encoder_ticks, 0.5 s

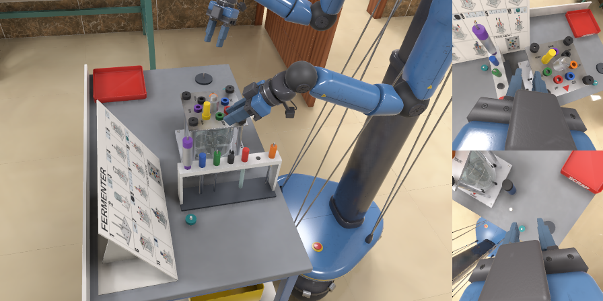R joints 25 2 112 23 -101 -57, 474 -302 228, 33 27 -90, 64 -77 0, 40. L joints -7 -7 118 14 -68 -19, 522 116 252, 64 -29 -71, -42 -91 0, 25. Torso joints 834. Base. Camera 778 895 959, -21 -66 -72, -97 24 7
2328,2067,3322,2311,896,1395,40,1974,1964,3391,2204,1278,1837,25,834,0,0,2048

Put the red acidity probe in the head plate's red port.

2328,2068,3321,2310,896,1395,40,2084,1865,3444,2213,1318,1817,25,834,0,0,2048
